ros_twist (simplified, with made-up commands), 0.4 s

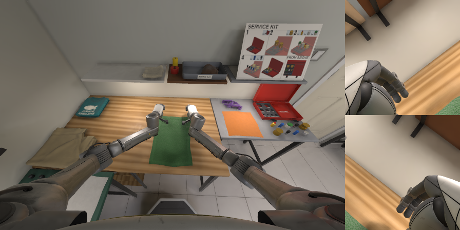R 764 -126 51, 46 4 -89, 88 7 46, 42, tips 13 20 135, 25 78 136, 6 79 136, -11 79 131. L 773 81 52, 46 -6 -88, -88 11 -47, 41, tips 14 -21 134, 25 -79 136, 6 -79 135, -11 -79 131. Base. Head 0 48. Camera 136 0 736, 66 0 -75, 0 -100 0

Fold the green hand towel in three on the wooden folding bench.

right_twist: {linear: {x: -0.109, y: 0.004, z: 0.071}, angular: {x: -0.02, y: 0.07, z: -0.02}}
right_gripper: {position: 0.040}
right_thumb: {thumb_x: 0.001, thumb_y: 0.002, thumb_z: -0.002}
right_index: {index_x: 0.000, index_y: 0.000, index_z: 0.000}
right_middle: {middle_x: 0.000, middle_y: 0.000, middle_z: 0.000}
right_ring: {ring_x: 0.000, ring_y: 0.000, ring_z: 0.000}
left_twist: {linear: {x: -0.108, y: 0.018, z: 0.070}, angular: {x: 0.02, y: 0.06, z: 0.00}}
left_gripper: {position: 0.040}
left_thumb: {thumb_x: 0.000, thumb_y: 0.000, thumb_z: 0.000}
left_index: {index_x: 0.000, index_y: 0.000, index_z: 0.000}
left_middle: {middle_x: 0.000, middle_y: 0.000, middle_z: 0.000}
left_ring: {ring_x: 0.000, ring_y: 0.000, ring_z: 0.000}
cmd_vel: {linear: {x: 0.000, y: 0.000}, angular: {z: 0.000}}
head: {pan: 0.00, tilt: 0.00}
